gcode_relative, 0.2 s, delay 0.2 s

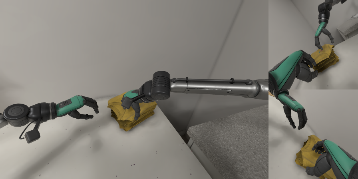R 502 0 947, 8 6 -100, 80 60 10, 61, tips 15 9 124, 21 85 125, 4 85 125, -12 86 122, -28 88 109. L 504 167 939, 33 -46 -82, -49 66 -57, 16, tips 15 -31 124, 21 -62 125, 4 -62 125, -13 -63 122, -27 -65 110. Base. Head -2 22. Camera 173 -3 1271, 85 -3 -53, -3 -100 1

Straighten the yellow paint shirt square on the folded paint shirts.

T1 G91 G1 X-0.8 Y0.0 Z-5.8 A0.0 B0.0 C0.0 S61.9
T2 G91 G1 X0.0 Y0.0 Z0.0 A0.0 B0.0 C0.0 S16.2
